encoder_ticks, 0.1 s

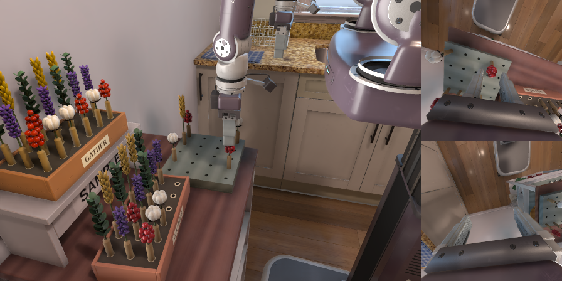R joints 26 2 37 123 0 18 -26, 285 -301 247, 0 0 -100, 0 100 0, 94. L joints -17 27 42 103 -1 8 30, 348 99 134, -1 1 -100, -19 98 1, 37. Torso joints 914. Base. Camera 196 694 511, 27 -80 -54, -95 -32 -1
2349,2071,2467,3446,2049,2257,1747,94,1850,2359,2527,3222,2034,2138,2384,37,914,0,0,2048

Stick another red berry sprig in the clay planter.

2349,2071,2467,3447,2049,2257,1747,94,1851,2387,2537,3202,2030,2118,2387,37,914,0,0,2048
